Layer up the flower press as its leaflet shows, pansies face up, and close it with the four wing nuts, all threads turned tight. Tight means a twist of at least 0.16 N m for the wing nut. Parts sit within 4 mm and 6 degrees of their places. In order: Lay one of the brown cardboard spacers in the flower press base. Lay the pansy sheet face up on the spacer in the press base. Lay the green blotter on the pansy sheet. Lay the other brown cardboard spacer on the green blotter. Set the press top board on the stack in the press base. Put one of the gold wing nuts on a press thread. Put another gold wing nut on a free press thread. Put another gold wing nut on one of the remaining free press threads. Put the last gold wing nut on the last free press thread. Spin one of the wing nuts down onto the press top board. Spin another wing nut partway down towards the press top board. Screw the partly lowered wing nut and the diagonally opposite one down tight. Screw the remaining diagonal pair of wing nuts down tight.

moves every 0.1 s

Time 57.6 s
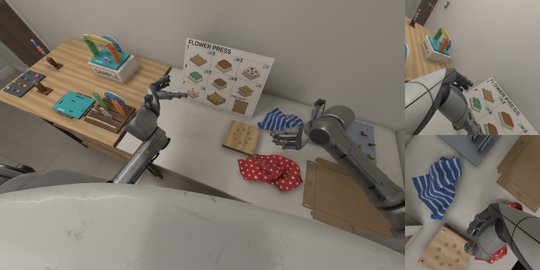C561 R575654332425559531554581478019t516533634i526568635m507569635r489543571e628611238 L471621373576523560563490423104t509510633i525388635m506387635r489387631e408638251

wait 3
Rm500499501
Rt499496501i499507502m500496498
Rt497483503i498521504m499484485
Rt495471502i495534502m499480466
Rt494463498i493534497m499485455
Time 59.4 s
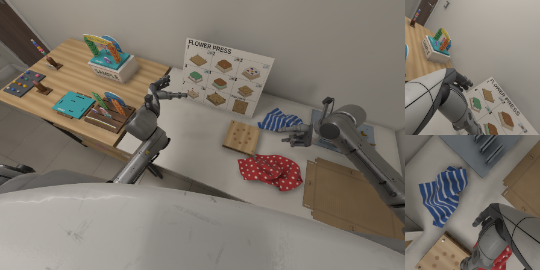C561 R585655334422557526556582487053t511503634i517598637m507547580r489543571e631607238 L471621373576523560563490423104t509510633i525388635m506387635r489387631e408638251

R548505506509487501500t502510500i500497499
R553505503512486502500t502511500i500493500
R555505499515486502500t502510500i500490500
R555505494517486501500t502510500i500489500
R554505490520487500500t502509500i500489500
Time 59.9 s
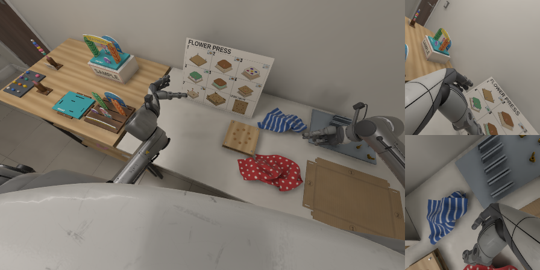C561 R612658335415550517552583520033t513519634i517588636m507547580r489543571e637599231 L471621373577523560563490423104t509510633i525388635m506387635r489387631e408638251

R550505485522490497500t501507500i499489500
R546504482524493494500t501506500i500489500
R543502481525496490500t501507500i500489500
R541500483525499488500t501508500i500489500
R538499488524502485500t501507500i500494499
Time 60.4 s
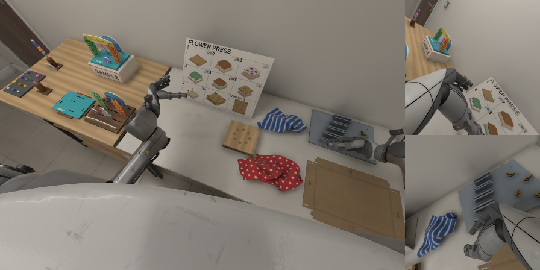C561 R639660327420552531559555560011t515531634i516570636m507547580r489543571e636599215 L471621373577523560563490423104t509510633i525388635m506387635r489387631e408638252

R537498494521505483500t500503500i500496499
R536497501517508481500t500502500i500498500
R537498509513509480500t500503499i501494499
R539501518508510480500t500500501i500501500
R543504525502510481500t500503499i500497499
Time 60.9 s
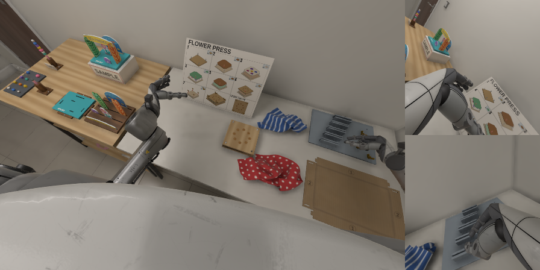C561 R662661332447566554579516559006t516534634i517565635m507547580r489543571e630605211 L471621373576523560563490423104t509510633i525388635m506387635r489387631e408638252

R546507527495509482500t501509498i501492498m500500498r500500498
R546508525490509483500t500502499i500501500m499500500r500500501
R545507521487509484500t499497501i499504501m500500501r500500501
R542506517486508485500
R538504513485508487500
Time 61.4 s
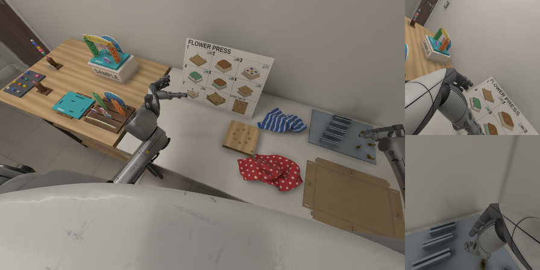C561 R688666342475586543589503546006t516535634i517566635m507547580r489543572e630608232 L471621373576523560564490423104t509510633i525388635m506387635r489387631e408638251

R533503510485507489500t500499500
R525501507487506491500
R518500505488505493500
R512499502491504495500
R508498501493503496500
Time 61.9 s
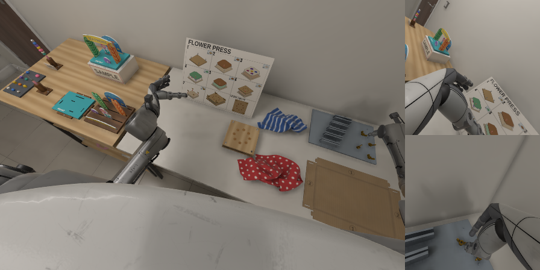C562 R700668343488596527592501538006t516534634i517566635m507547581r489544572e630605249 L471621372576523560563490423104t509510633i525388635m506387635r489387631e408638251

hold
hold
hold
hold
R499500500
R499503501
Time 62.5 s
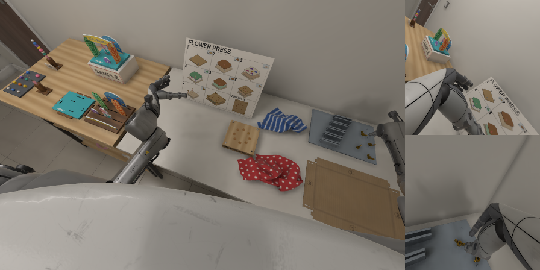C561 R701668343490597524593500537006t516534634i517566635m507547581r489544572e630604252 L471621372576523560563490423104t509510633i525388635m506387635r489387631e408638251

R498509501
R497513501
R497514502500499499500
R498512502
R498507500
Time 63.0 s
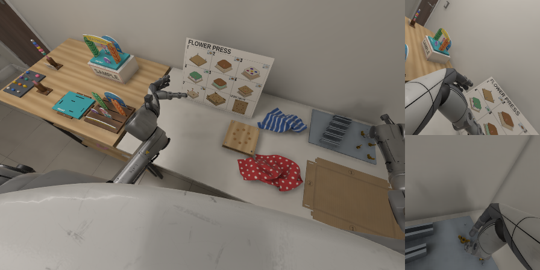C562 R701675345490597524593500538006t516534634i517566635m507547581r489544572e627606256 L471621372576523560563490423104t509510633i525388635m506387635r489387631e408638251

R498504500t500501500i500499500
Rt501504500i501496500
hold
Rt500504500i500496500
Rt501504500i500496500
